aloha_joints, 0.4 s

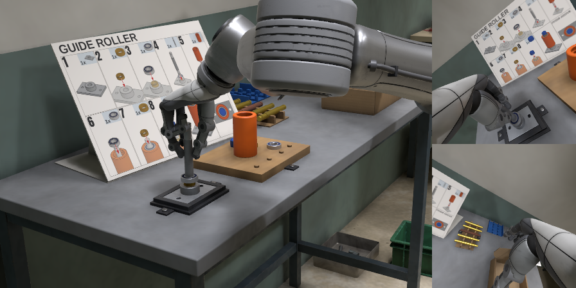R joints 105 61 -58 91 -100 101 -120, 609 -159 325, 0 0 -100, 98 -18 0, 104, tips 9 -10 133, 25 112 135, 7 113 135, -11 113 131. L joints 76 105 -82 140 54 -58 80, 535 407 95, 7 0 -100, -98 -20 -7, 7, tips 17 -38 134, 25 -59 135, 7 -63 135, -11 -46 60. Torso joints 582. Camera -243 1112 446, 67 -67 -31, -71 -70 -4
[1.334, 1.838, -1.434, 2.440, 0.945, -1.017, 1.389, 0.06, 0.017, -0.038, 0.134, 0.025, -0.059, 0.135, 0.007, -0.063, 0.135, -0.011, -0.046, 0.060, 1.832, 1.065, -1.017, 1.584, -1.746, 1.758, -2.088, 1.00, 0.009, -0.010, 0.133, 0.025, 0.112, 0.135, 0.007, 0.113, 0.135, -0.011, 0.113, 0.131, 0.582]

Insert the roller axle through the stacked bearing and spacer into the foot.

[1.334, 1.839, -1.433, 2.440, 0.945, -1.017, 1.389, 0.06, 0.017, -0.037, 0.134, 0.025, -0.059, 0.135, 0.007, -0.063, 0.135, -0.011, -0.046, 0.060, 1.832, 1.065, -1.017, 1.584, -1.746, 1.758, -2.088, 1.00, 0.009, -0.010, 0.133, 0.025, 0.112, 0.135, 0.007, 0.113, 0.135, -0.011, 0.113, 0.131, 0.582]
